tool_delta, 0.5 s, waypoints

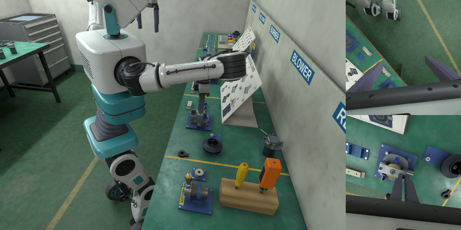R 150 604 893, 0 100 0, -2 0 -100, 8. L -148 287 1299, 0 100 0, -78 0 63, 128. Base. Camera 713, 0 58 81, 100 0 0

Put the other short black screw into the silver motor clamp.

R501500512500500500492 L500500500500500500500 B500500500
